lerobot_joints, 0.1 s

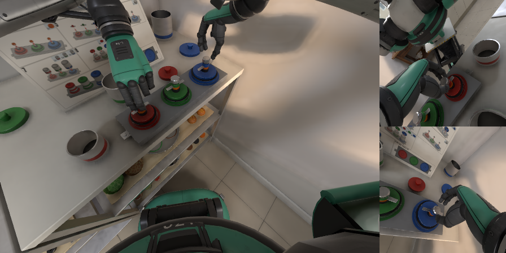R joints 114 56 -90 108 77 -59 32, 588 -138 118, 6 3 -100, 90 43 7, 35, tips 15 22 124, 24 71 125, 7 72 125, -10 40 66, -22 39 59. L joints 104 34 -83 92 131 -107 -99, 419 85 92, -7 -2 -100, 97 25 -7, 18, tips 16 -31 124, 24 -64 125, 6 -64 125, -10 -42 57, -22 -42 51. Torso joints 152. Base. Camera 182 -12 352, 49 -10 -87, -14 -99 4
{"right_j1.pos": 114.0, "right_j2.pos": 55.6, "right_j3.pos": -90.5, "right_j4.pos": 108.0, "right_j5.pos": 77.4, "right_j6.pos": -59.3, "right_j7.pos": 31.8, "right_grip.pos": 36, "right_thumb_x.pos": 14.5, "right_thumb_y.pos": 21.6, "right_thumb_z.pos": 124.4, "right_index_x.pos": 24.2, "right_index_y.pos": 71.3, "right_index_z.pos": 125.4, "right_middle_x.pos": 6.8, "right_middle_y.pos": 71.6, "right_middle_z.pos": 124.8, "right_ring_x.pos": -10.0, "right_ring_y.pos": 40.1, "right_ring_z.pos": 65.9, "right_little_x.pos": -21.6, "right_little_y.pos": 39.1, "right_little_z.pos": 59.3, "left_j1.pos": 103.5, "left_j2.pos": 34.2, "left_j3.pos": -82.5, "left_j4.pos": 92.1, "left_j5.pos": 130.5, "left_j6.pos": -106.7, "left_j7.pos": -98.9, "left_grip.pos": 19, "left_thumb_x.pos": 16.3, "left_thumb_y.pos": -30.9, "left_thumb_z.pos": 124.1, "left_index_x.pos": 24.1, "left_index_y.pos": -64.0, "left_index_z.pos": 125.3, "left_middle_x.pos": 6.3, "left_middle_y.pos": -63.6, "left_middle_z.pos": 124.9, "left_ring_x.pos": -10.3, "left_ring_y.pos": -42.1, "left_ring_z.pos": 56.5, "left_little_x.pos": -21.8, "left_little_y.pos": -41.5, "left_little_z.pos": 51.3, "t1.pos": 151.9, "forward.pos": 0.0, "left.pos": 0.0, "turn_left.pos": 0.0}

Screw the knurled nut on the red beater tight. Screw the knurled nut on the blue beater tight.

{"right_j1.pos": 114.0, "right_j2.pos": 55.6, "right_j3.pos": -90.5, "right_j4.pos": 108.0, "right_j5.pos": 77.4, "right_j6.pos": -59.3, "right_j7.pos": 31.7, "right_grip.pos": 37, "right_thumb_x.pos": 14.6, "right_thumb_y.pos": 21.7, "right_thumb_z.pos": 124.4, "right_index_x.pos": 24.6, "right_index_y.pos": 71.8, "right_index_z.pos": 125.4, "right_middle_x.pos": 6.8, "right_middle_y.pos": 71.5, "right_middle_z.pos": 124.8, "right_ring_x.pos": -10.0, "right_ring_y.pos": 40.0, "right_ring_z.pos": 65.9, "right_little_x.pos": -21.4, "right_little_y.pos": 38.6, "right_little_z.pos": 58.9, "left_j1.pos": 103.3, "left_j2.pos": 34.9, "left_j3.pos": -82.3, "left_j4.pos": 92.5, "left_j5.pos": 130.7, "left_j6.pos": -105.4, "left_j7.pos": -97.2, "left_grip.pos": 5, "left_thumb_x.pos": 16.2, "left_thumb_y.pos": -33.4, "left_thumb_z.pos": 123.1, "left_index_x.pos": 23.6, "left_index_y.pos": -63.0, "left_index_z.pos": 124.8, "left_middle_x.pos": 6.2, "left_middle_y.pos": -62.7, "left_middle_z.pos": 124.4, "left_ring_x.pos": -10.5, "left_ring_y.pos": -42.3, "left_ring_z.pos": 56.4, "left_little_x.pos": -21.1, "left_little_y.pos": -40.7, "left_little_z.pos": 52.0, "t1.pos": 151.9, "forward.pos": 0.0, "left.pos": 0.0, "turn_left.pos": 0.0}
